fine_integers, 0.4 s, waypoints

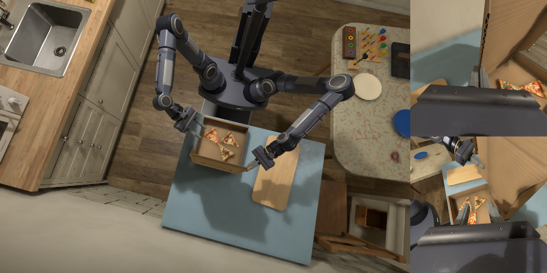R 460 -120 1096, 24 78 -58, 95 -30 0, 42. L 568 141 1016, 66 -55 -51, -66 -75 -5, 2. Base. Camera 647 -54 1969, -19 -5 -98, -24 97 0
46005,-11979,109596,-19257,-14106,-9962,4203,56835,14130,101649,23142,-9192,13525,215,0,0,0

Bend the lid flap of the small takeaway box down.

51721,-14246,116097,-15887,-14306,-10884,5323,56911,14158,101399,23258,-9228,13358,0,-44,-48,-4
